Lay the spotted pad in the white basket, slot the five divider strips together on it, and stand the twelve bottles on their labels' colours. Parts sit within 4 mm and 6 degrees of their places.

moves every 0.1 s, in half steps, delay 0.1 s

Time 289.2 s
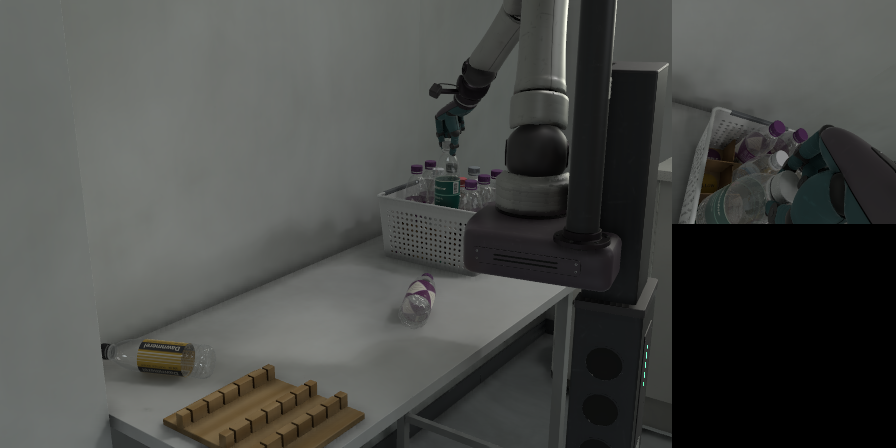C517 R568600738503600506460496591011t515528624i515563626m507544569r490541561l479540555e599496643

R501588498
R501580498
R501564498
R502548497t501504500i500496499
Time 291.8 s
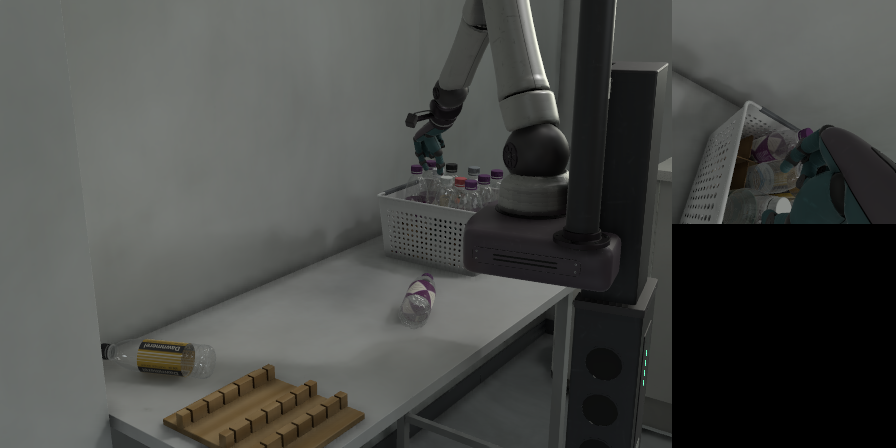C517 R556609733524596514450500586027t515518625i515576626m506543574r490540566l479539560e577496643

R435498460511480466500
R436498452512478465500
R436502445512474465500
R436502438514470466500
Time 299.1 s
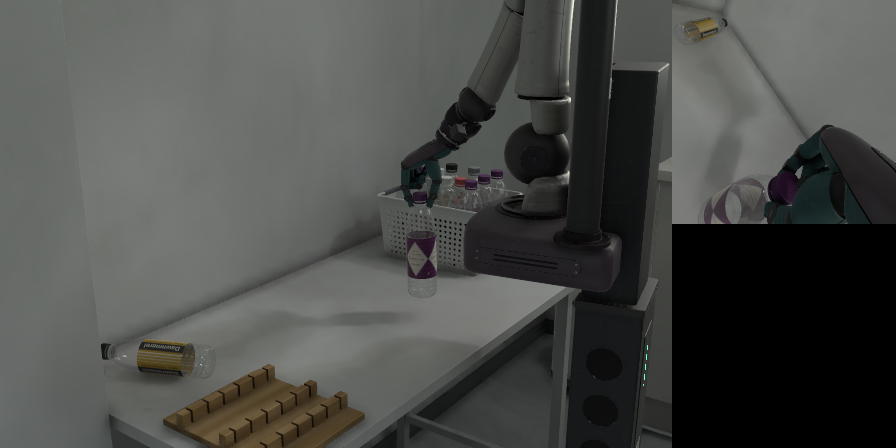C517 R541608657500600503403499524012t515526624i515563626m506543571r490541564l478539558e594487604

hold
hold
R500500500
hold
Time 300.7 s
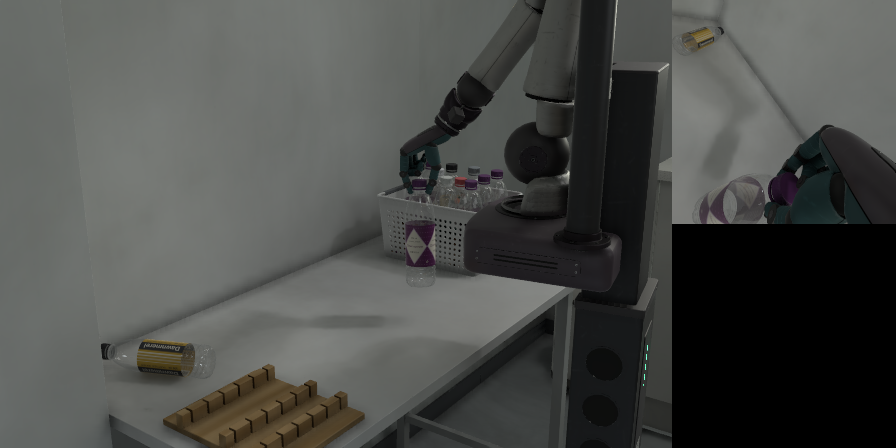C517 R541602658500600500404500527012t515526624i516562626m507543572r490541564l479539558e601488601

R489422607503528500500t500505499i500494499m500500498r500500498
R489420610503530500500m500500498l500500499
R491418611503530500500
R494418610503530500500
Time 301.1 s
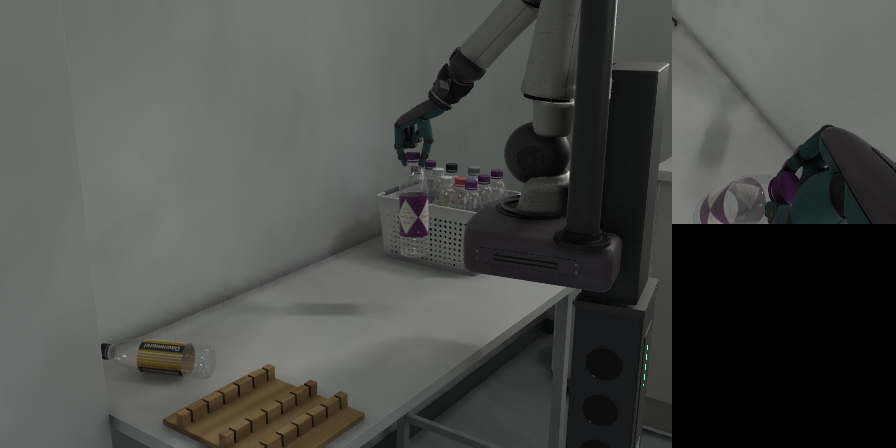C517 R539589675500600502409500541011t515527625i515562626m507544569r490541561l479540556e598488602

R494418610503530500500
R495420611503530500500
R497420613503530500500
R498424614503532500500
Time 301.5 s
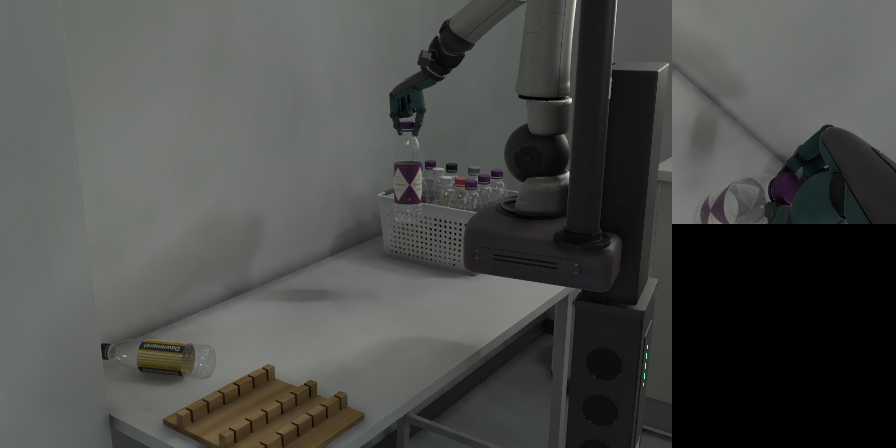C517 R537576693501600503417499556012t515527625i515562626m507544568r490541561l478540555e591487605

R501432618504532498500
R503440622504534498500
R504454627504534498500e406518561
R506466631503536500500
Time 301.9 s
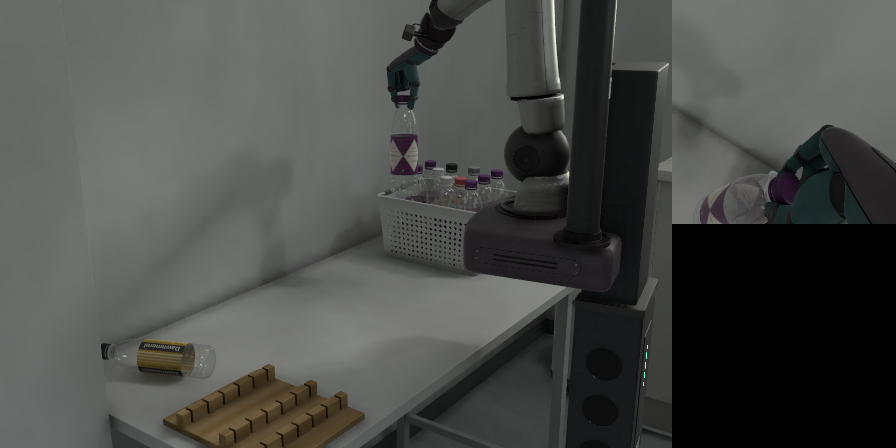C517 R537564713503600504429499570012t515527625i515562626m507544568r490541561l478540555e580488612

R508480635504536498500
R510490636504536498500
R512498636504536498500e405558594
R516504631504536498500
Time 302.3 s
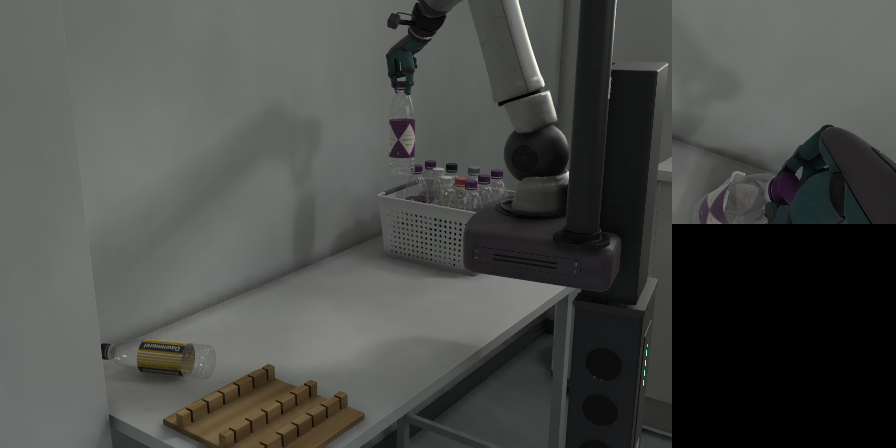C517 R538560735505600504445499583012t515527625i515562626m507544568r490541561l478540555e563493625

R514506615504532498500
R513504592503526500500e446562574
R509502557503516500500e462544547
Re477526523
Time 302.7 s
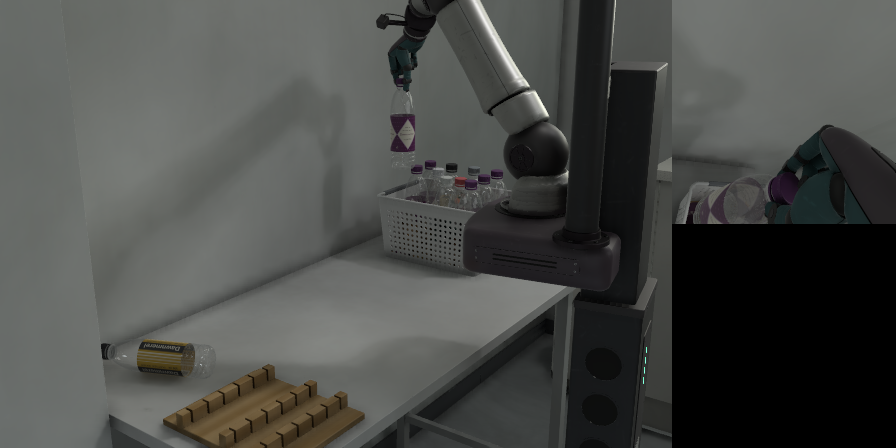C517 R540561755507600504462499592012t515527625i515562626m507544568r490541561l478540555e551504641

hold
R501498498502500501500
hold
hold
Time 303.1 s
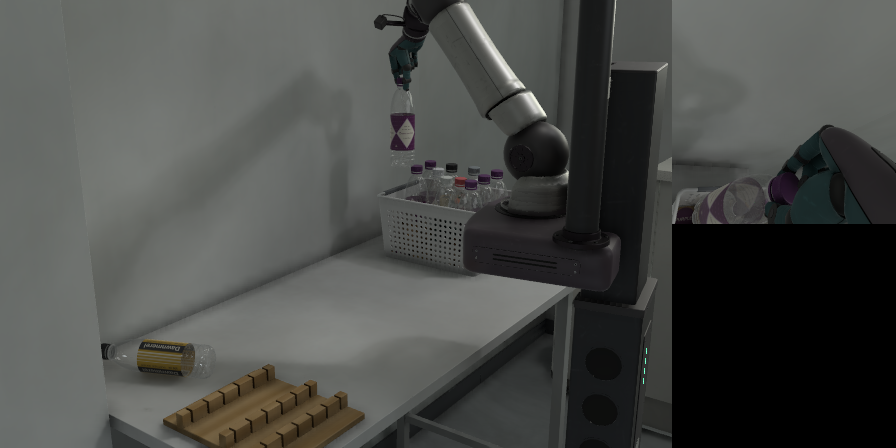C517 R541561759507600505465498594012t515527625i515562626m507544568r490541561l478540555e548507644

R503526500504500498500
R503554500507500497500
R501590498
R501610498
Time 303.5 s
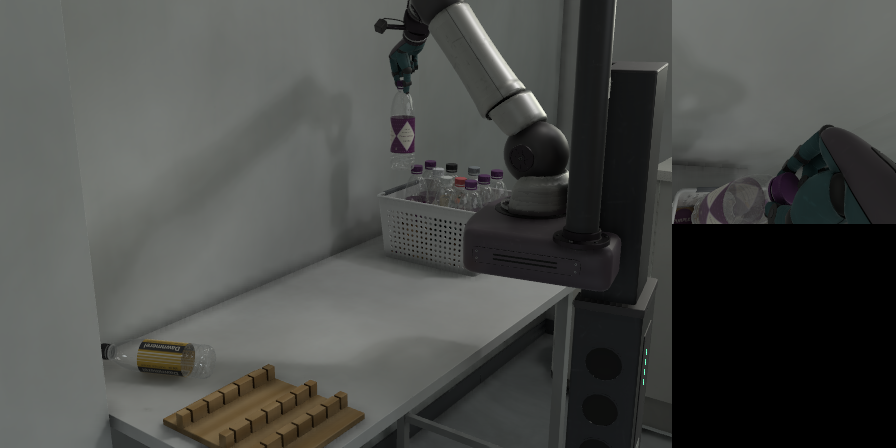C517 R541564759507600506465496594012t515527625i515562626m507544568r490541561l478540555e548507643

R501624498e489518519
R504628498e493522527
R504618498e497522529
R502606497e497522529
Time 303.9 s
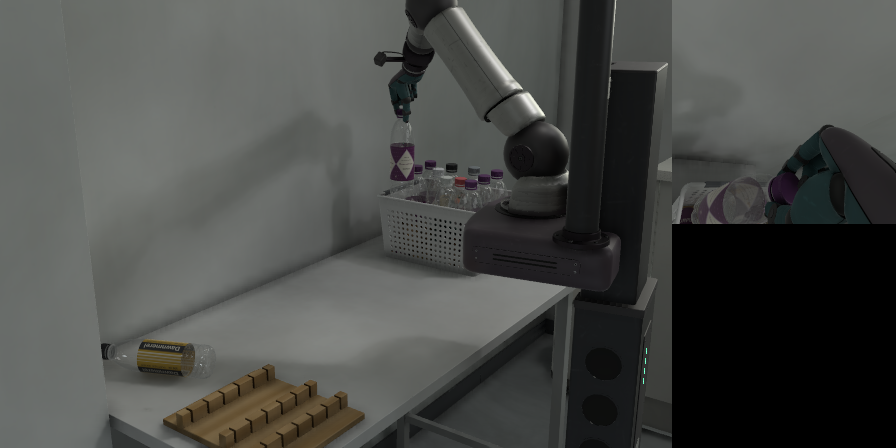C517 R541583760508599508465495593012t515527625i515562626m507544568r490541561l478540555e546510646

R502590497e498520528
R502584497e500520527
R502584497e503522531
R501588498e505524535
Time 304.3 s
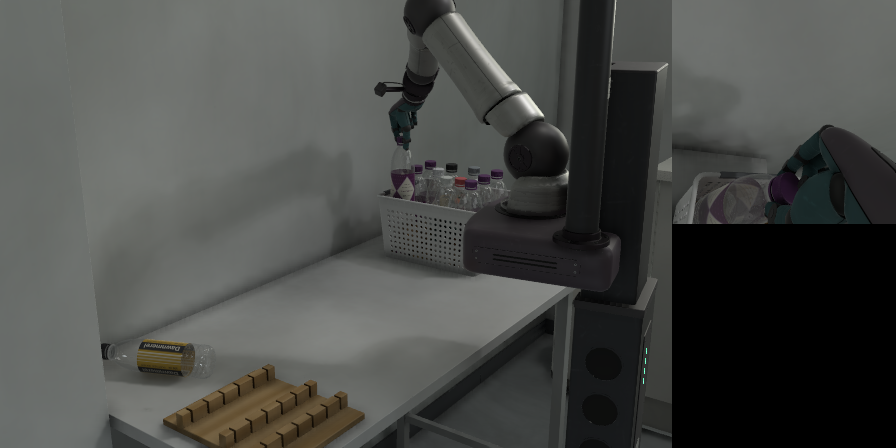C517 R541600759508599508465495593012t515527625i515562626m507544568r490541561l478540555e545513650

R501588498e506524536
R501580498e509522536
R501564498e510518531
R501546498t501504499i501496499e508514523
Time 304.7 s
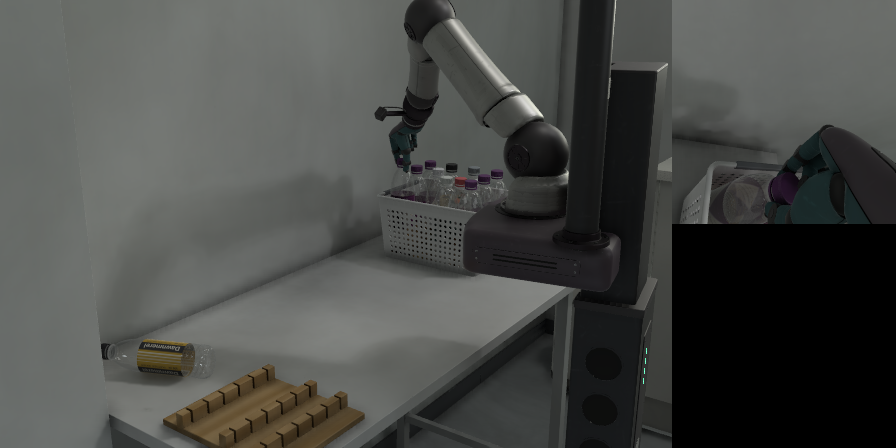C517 R541615759508599508465496593012t515527625i515562626m507544568r490541561l478540555e546517656

R502528497t500501500i500499500e505510513
Rt500499500i500501500e503506507
Rt500497500i500503500
R501500498t500495500i499505500
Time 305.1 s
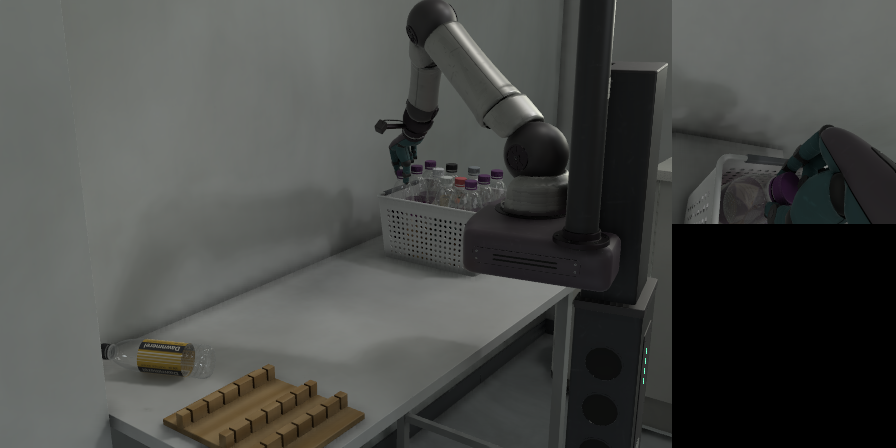C517 R541621759508599508465495593013t515526625i515563626m507544568r490541561l478540555e547519659

Rt500488500i500515499m500500502r500500502l500500502
Rt500493500i500511499
Rt500498500i500507499m500500502
Ri500501500m500500504r500500502l500500502
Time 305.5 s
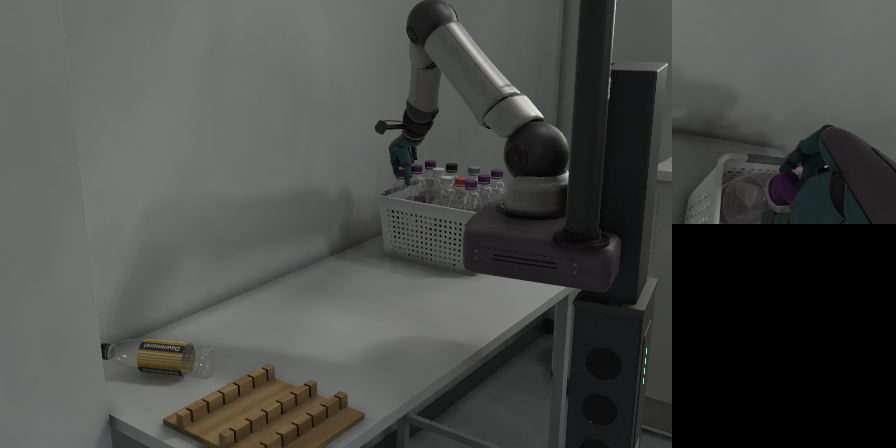C517 R541621759508599508465495593028t515516625i515575626m507544570r490541563l478540557e547519659

Ri500499500r500500502
Rr500500502
Rr500500502l501500501
hold
Rl501499501
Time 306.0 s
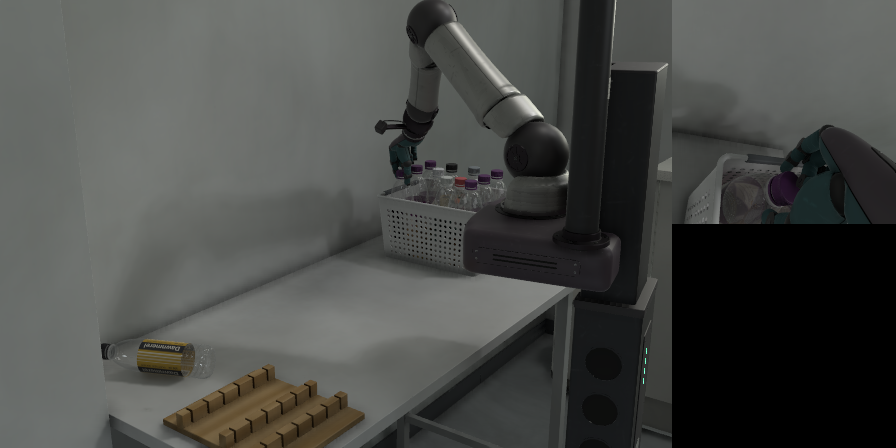C517 R541621759508599508465495593026t515518625i515575625m507544574r490541566l479540559e547519659

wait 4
R502496497
hold
hold
R501498498
hold
hold
R501468498t500499500i500501500
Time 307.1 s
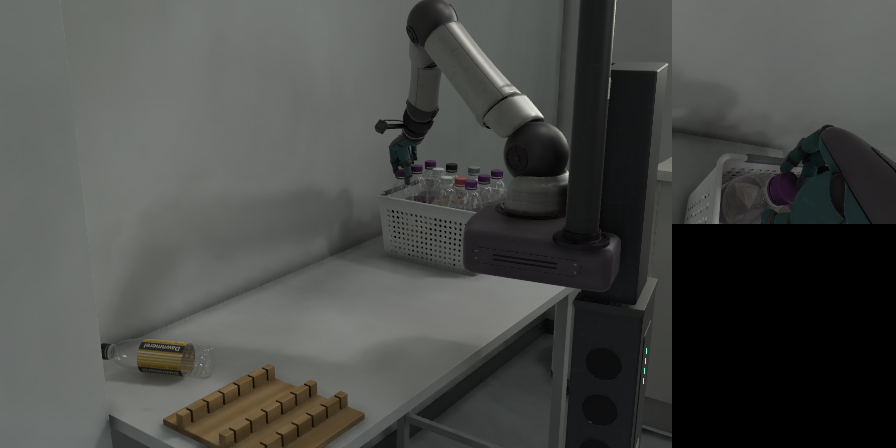C517 R541621759508599508465495593026t515518625i515575625m507544574r490540566l479539560e547519659

R495438494500498500500
R467424477501486498500e494466457
R432436455501474498500i500501500
R403462437501464498500
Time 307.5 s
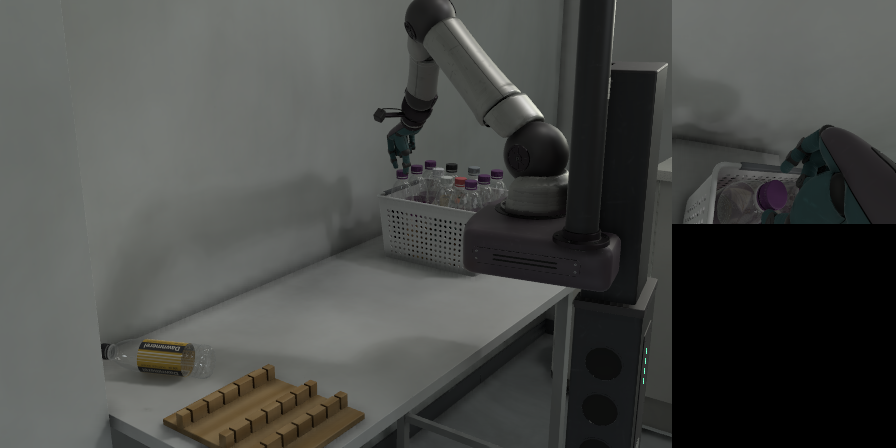C517 R538612758508599508461495592027t515518625i515576625m507544574r490540566l479539560e546517655

R390484427502458501500
R381500422502454501500
R383506420503452500500e515478481
R382508417503452500500e514484488
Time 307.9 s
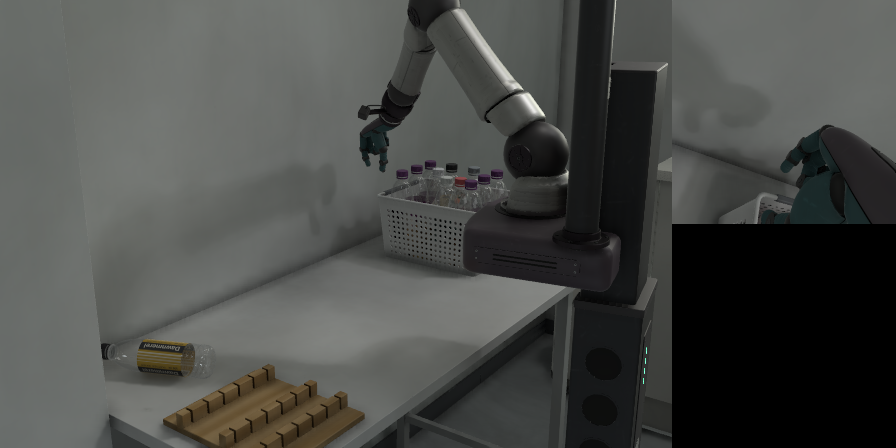C517 R520610746506599511440494580028t515518625i515576625m507544574r490540566l479539560e547511648

R385512417504452501500
R387516414504454501500
R391520411507454500500
R392524407507454500500
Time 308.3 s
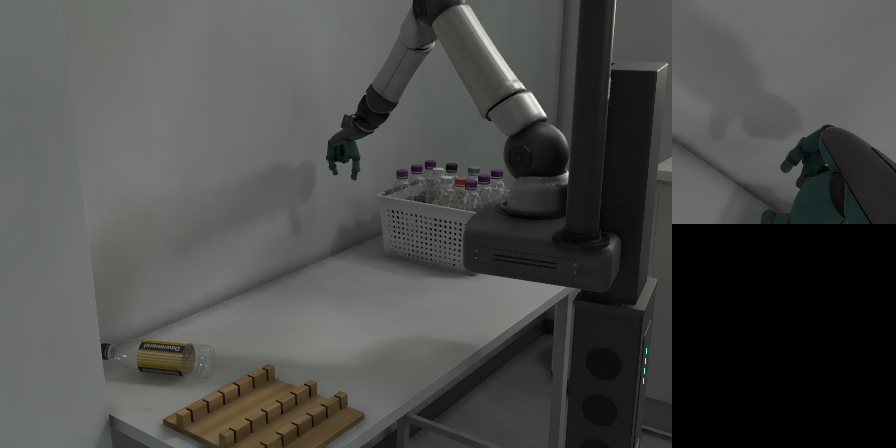C517 R500612733503599515421493561028t515518625i515576625m507544574r490540566l479539560e549508646

R395526407509452501500e510504514
R398526404509452501500e511506522
R401526404509452501500e510510527
R404524401512452501500
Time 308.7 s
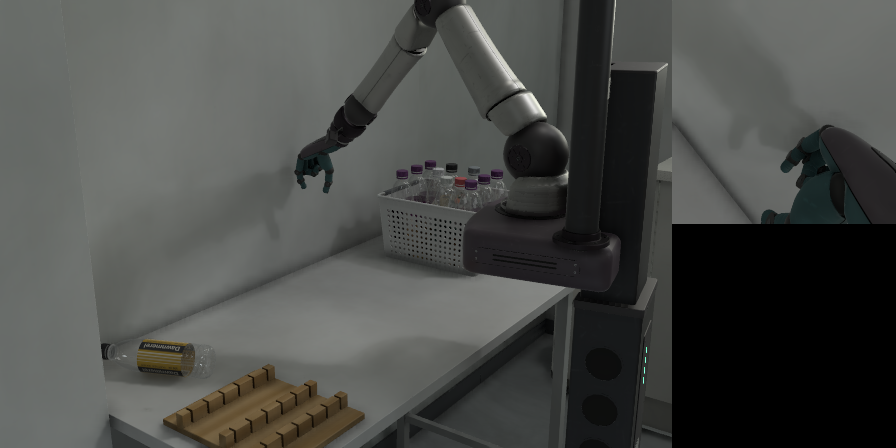C517 R482616717498598520408491537028t515518625i515576625m507544574r490540566l479539560e550509648

R404524396513452502500
R407524396513454502500
R409526392512454504500
R414526393512452504500e503540551
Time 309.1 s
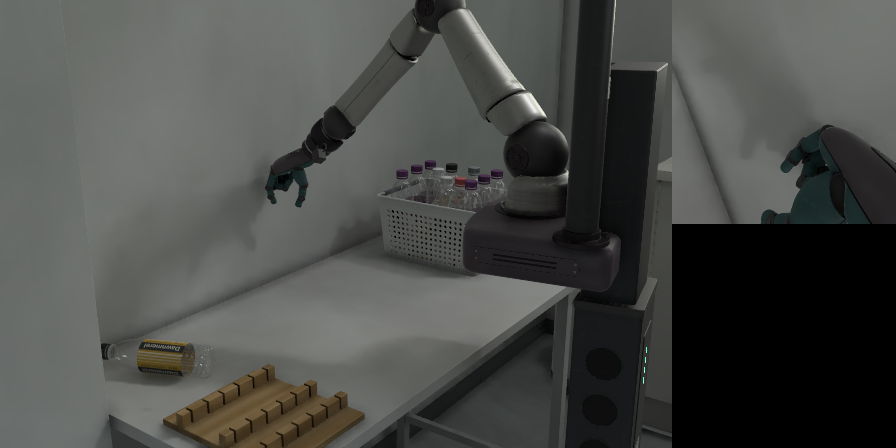C517 R466621701492596526401489510028t515518625i515576625m507544574r490540566l479539560e551511652

R416526390514452505500e507552563
R420524390515452506500e507562571
R423524387515454506500
R424524386515454506500
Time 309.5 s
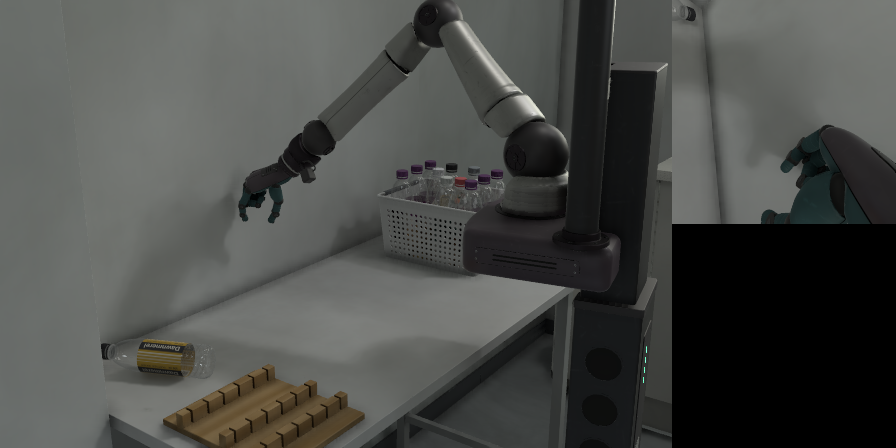C517 R451625683482594530402487482028t515518625i515576625m507544574r490540566l479539560e551518661

R428524383515454506500
R431524383517454507500e455558515
R433524380516454509500e447554502
R436526379516454509500e441552493
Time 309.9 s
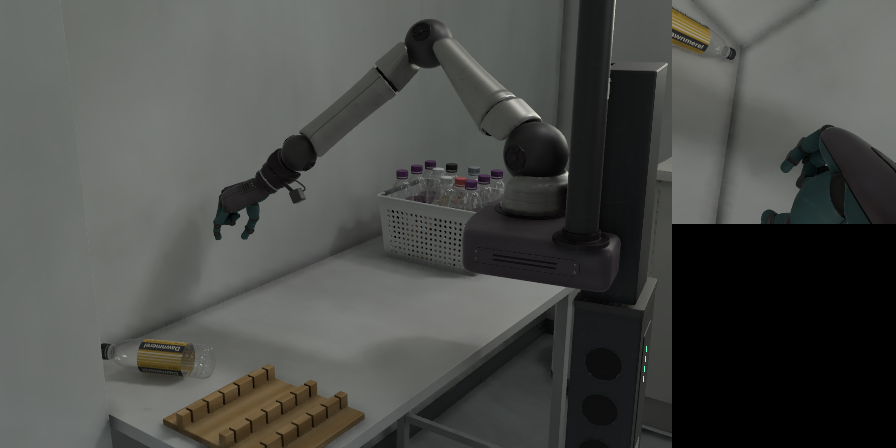C517 R439630664471590532411487456028t515518625i515576625m507544574r490540566l479539560e547529668

R440526377516454509500
R442526377516454509500
R444526375516454509500
R446526374518454510500
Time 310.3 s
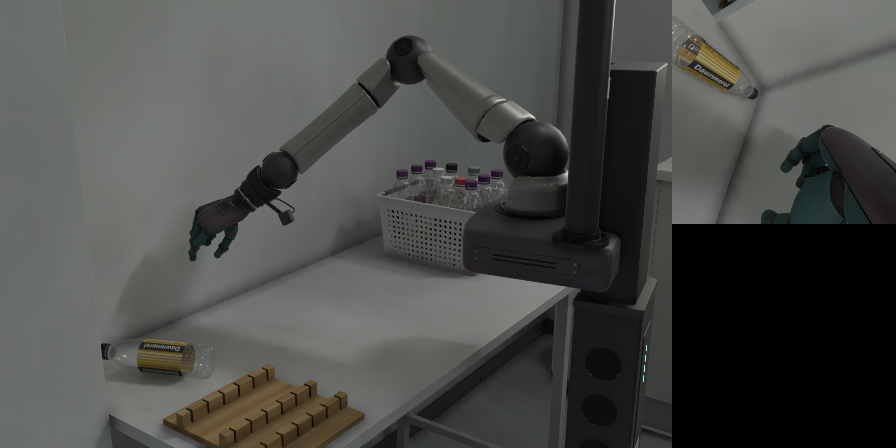C517 R427634643459586531426489433028t515518625i515576625m507544574r490540566l479539560e537537666

R449526374518454510500
R453524372516454511500
R456524371515456510500
R457526372515456510500
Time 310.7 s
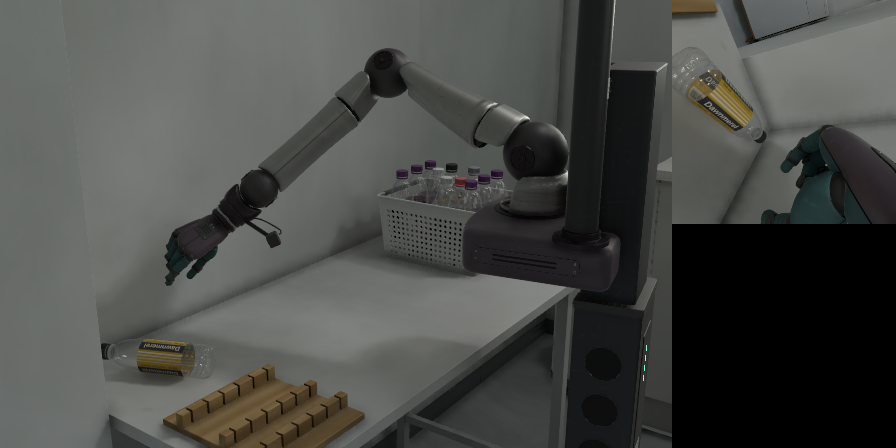C517 R418638622446580527447493415028t515518625i515576625m507544574r490540566l479539560e526542657

R456530374515456510500
R449548391515460510500e436556421
R442566415511468508500
R444578451508478506500
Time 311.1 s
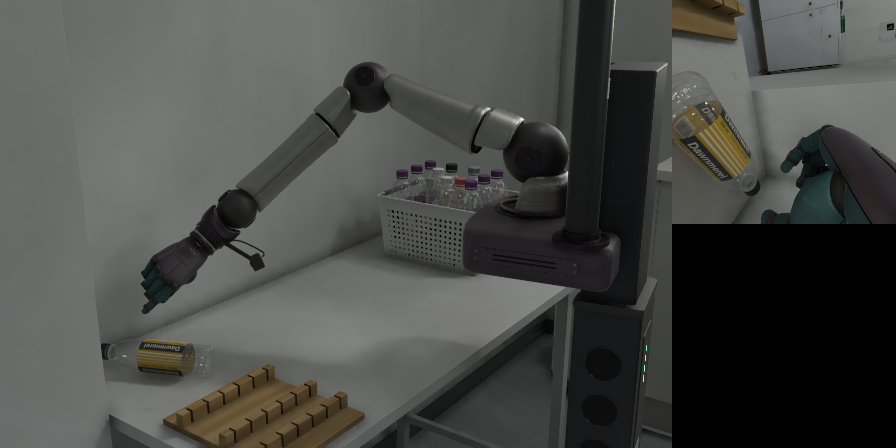C517 R409644602437575519469498405028t515518625i515576625m507544574r490540566l479539560e515548644

R453572479
R472548498
hold
R499504502
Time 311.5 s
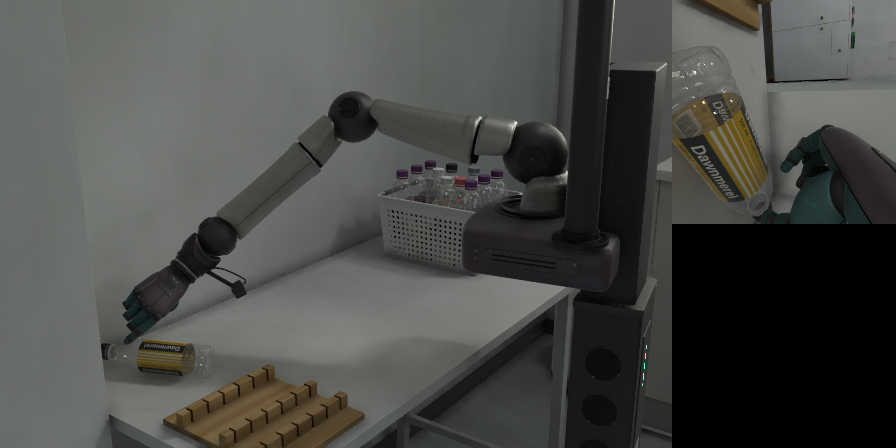C517 R402656597434573516476501403028t515518625i515576625m507544574r490540566l479539560e508561635

hold
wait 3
R502498504
hold
hold
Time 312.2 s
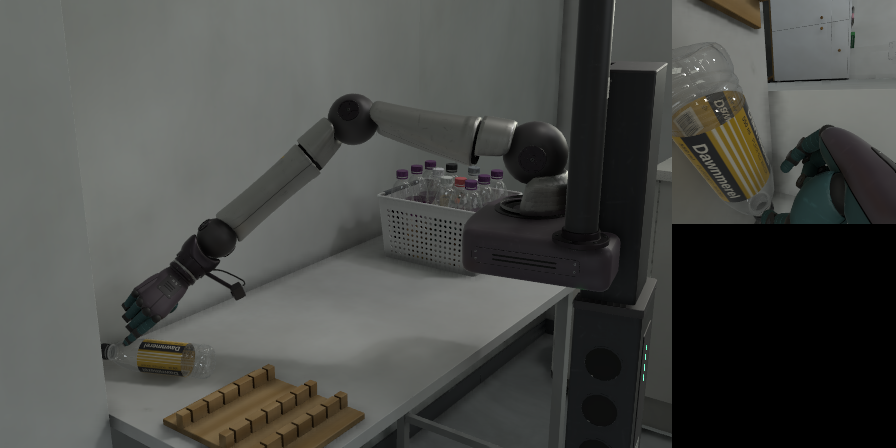C517 R401656598434573516476500403028t515518625i515576625m507544574r490540566l479539560e507562634

hold
hold
R484510506t500501500i500499500
R464522509500502500500
R451534510t500506499i500495499r500500499l500500499
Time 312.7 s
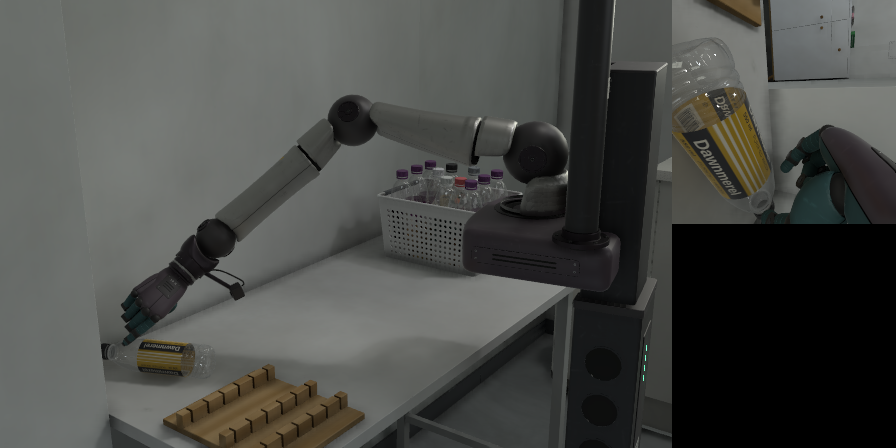C517 R400657599434573517476500403027t515518625i515576625m507544574r490540566l479539560e507562634

R450538509t500502500i500497500r500499500l500501500
R457538509t500504500i500496500r500500499
R464534509t500499500i500501500r500500501l500500501
R478522507i500501500
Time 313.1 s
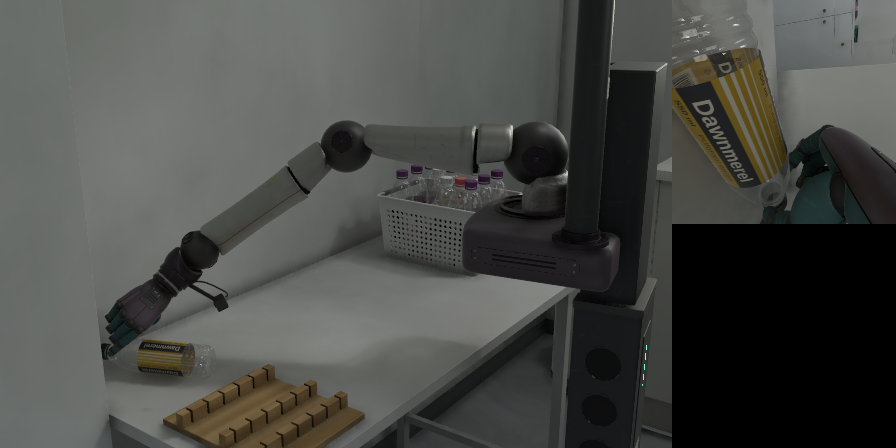C517 R392664600435574517475500403021t515522624i515572625m507544574r490540566l479540560e504573625

Ri500501500
hold
Rt500505500i500496500
hold
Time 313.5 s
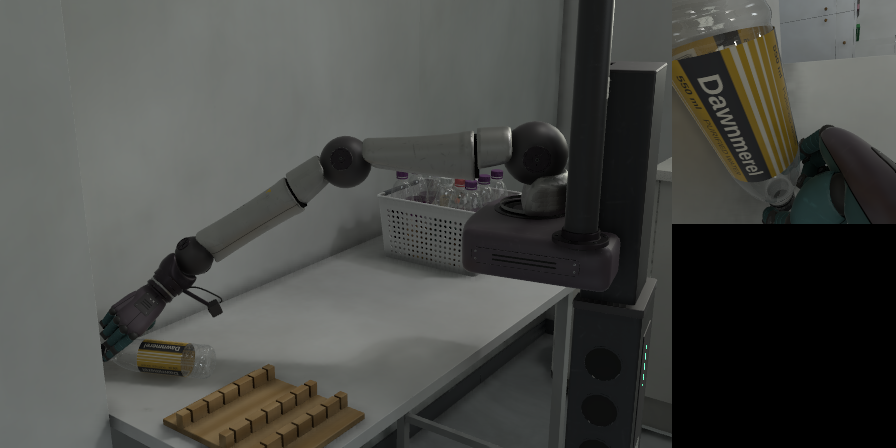C517 R389666601434573517476500403023t515520624i515573625m507544574r490540567l479539560e503580621

Ri500496500
Rt500504500i500496500
Rt500503500i500496500
Rt500504500i500496500
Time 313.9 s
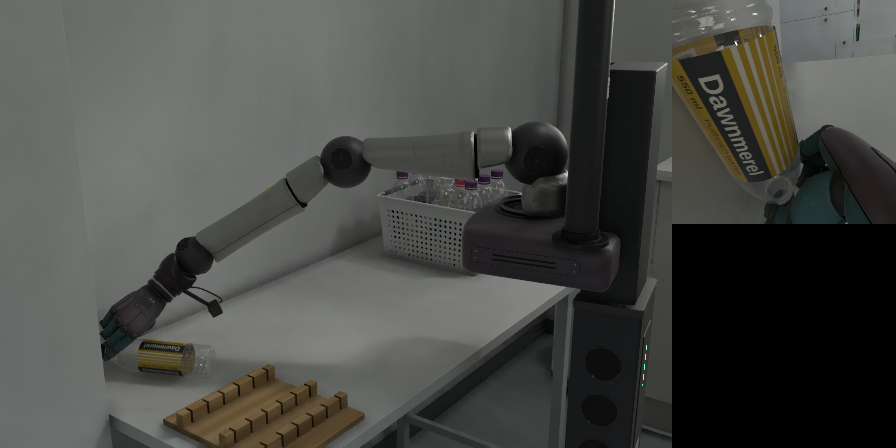C517 R389666601434573517475500403015t515526624i515568625m507544574r490540567l479539560e503580621

Rt500504500i500496500
Rt500504500i500496500
Rt500502499i500497499r500500499l500500499
Rt500506498i501493498m500500499r500500498l500500498
Rt501510497i502490497m500500497r500500497l501500497
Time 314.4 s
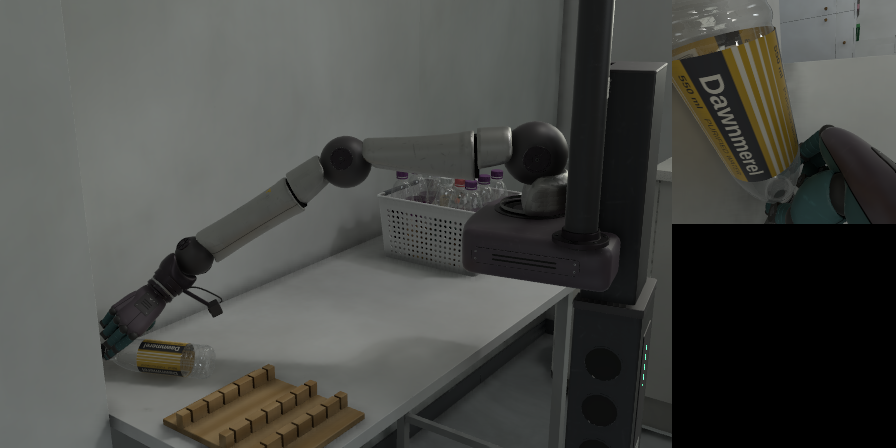C517 R389666601434573517475500403011t515528624i515565625m507544574r490540566l479539560e503580621

Rt501511497r500500497
Ri501490497m500500497r500500497l501501497
Rm500500497r500500497
Rm500500497r500500497l500500498
